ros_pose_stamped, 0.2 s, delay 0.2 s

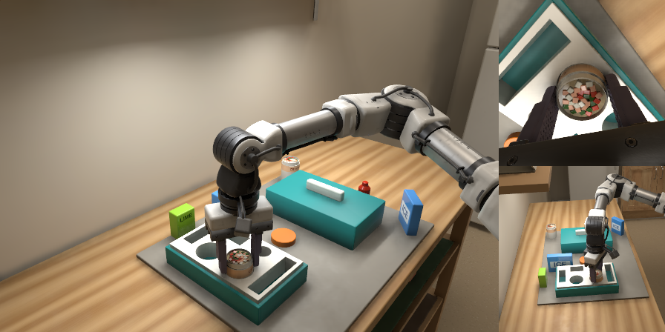R 655 214 938, -1 0 -100, 42 91 0, 51. Base. Camera 229 606 1413, 64 -63 -43, -69 -72 1
pose: {position: {x: 0.6551, y: 0.2142, z: 0.9382}, orientation: {x: -0.215, y: -0.977, z: 0.000, w: 0.003}}
gripper: {position: 0.0511}
base: {forward: 0.0000, left: 0.0000, turn_left: 0.000}

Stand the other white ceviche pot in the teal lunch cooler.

pose: {position: {x: 0.6550, y: 0.2143, z: 0.9371}, orientation: {x: -0.215, y: -0.977, z: 0.000, w: 0.002}}
gripper: {position: 0.0661}
base: {forward: 0.0000, left: -0.0001, turn_left: 0.000}
